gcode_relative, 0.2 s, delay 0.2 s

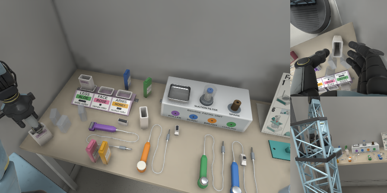R 295 385 133, 0 2 -100, 13 99 2, 56, tips 0 -41 175, 30 38 178, 0 39 178, -30 38 178. Camera 163 -264 831, 56 34 -75, 52 -86 -1

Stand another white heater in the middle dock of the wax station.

G91 G1 X-0.1 Y-0.7 Z-12.9 A0.0 B0.0 C0.5 S54.0
M100 (thumb) 0.0 2.7 -0.5
M100 (index) 0.0 -2.2 -0.4
M100 (middle) 0.0 -1.5 -0.4
M100 (ring) 0.0 -1.8 -0.4
